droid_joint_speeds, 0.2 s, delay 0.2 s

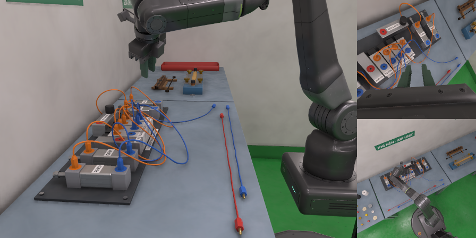R joints -19 33 65 -32 86 49, 626 8 1034, 12 -52 -84, -48 -78 41, 24. Torso joints 320. Base. Camera 456 857 1194, 9 -93 -34, -100 -9 -1

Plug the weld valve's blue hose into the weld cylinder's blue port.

[0.28, -0.19, 0.32, -0.02, -0.07, -0.89, 0.78, 0.000, 0.000, 0.000, 0.00]
